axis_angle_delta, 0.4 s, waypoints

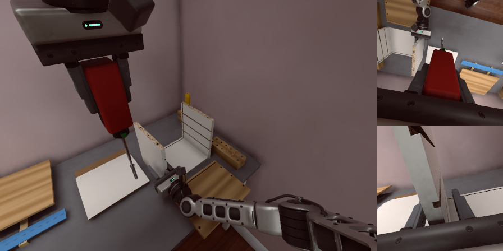R 546 39 844, 86 52 0, 52 -86 0, 45. L 368 69 1233, 14 8 -99, -50 87 0, 42. Base. Head -10 38. Camera 125 -15 1353, 78 -14 -61, -17 -99 0

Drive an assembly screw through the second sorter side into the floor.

right position: 0.0 0.0 0.0; rotation: 0.08 0.55 0.83 0.6; gripper: 0.0
left position: 0.0 0.0 0.1; gripper: 3.2
